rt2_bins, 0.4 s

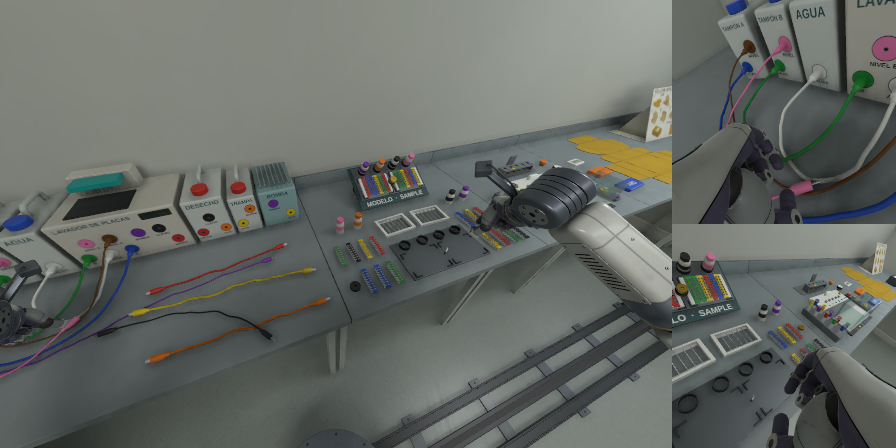R 531 -342 196, 19 22 -96, 74 -67 -1, 13, tips 17 28 106, 17 67 108, 6 44 74, -10 40 66, -21 39 60. L 367 671 44, 29 -5 -96, -16 -99 0, 12, tips 17 -28 106, 17 -67 108, 6 -43 74, -10 -40 66, -21 -39 59. Base. Head 0 43. Camera 133 0 581, 73 0 -68, 0 -100 0

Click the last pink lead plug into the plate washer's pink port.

0 128 128 128 128 128 128 222 128 128 128 128 128 128 128 128 128 128 128 128 128 128 128 128 128 123 130 136 127 239 128 124 127 129 132 127 128 128 128 128 128 128 128 128 128 128 128 128 128 128
